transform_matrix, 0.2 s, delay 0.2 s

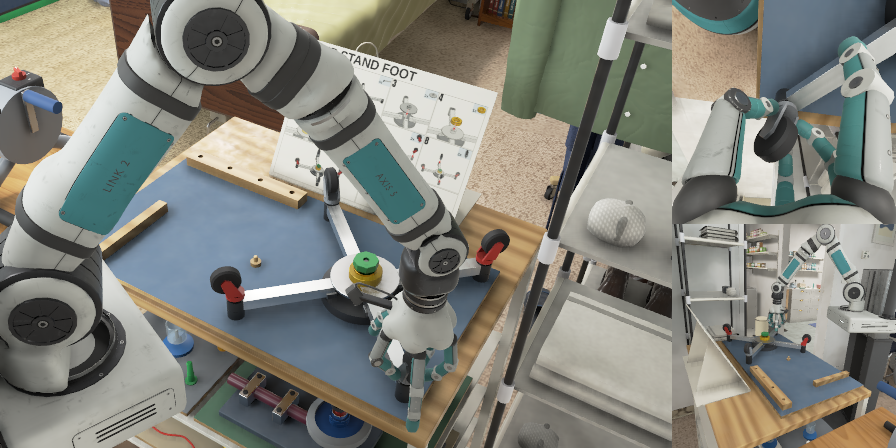R 489 -171 77, 1 1 -100, 93 -37 0, 28, tips 0 -23 144, 89 -29 146, 11 19 145, -10 19 145, -90 -29 145. Base. Camera -55 -645 908, 49 61 -62, 80 -60 5
matrix: 0.374 0.927 0.007 0.489 0.927 -0.374 0.015 -0.171 0.017 0.001 -1.000 0.077; gripper: 0.028; thumb: 0.000 -0.023 0.144; index: 0.089 -0.029 0.146; middle: 0.011 0.019 0.145; ring: -0.010 0.019 0.145; little: -0.090 -0.029 0.145
base: 0.000 0.000 0.000

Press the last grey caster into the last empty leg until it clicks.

matrix: 0.374 0.927 0.010 0.489 0.927 -0.374 0.014 -0.170 0.017 0.004 -1.000 0.113; gripper: 0.034; thumb: 0.000 -0.025 0.144; index: 0.092 -0.030 0.145; middle: 0.014 0.021 0.145; ring: -0.013 0.021 0.145; little: -0.093 -0.030 0.144
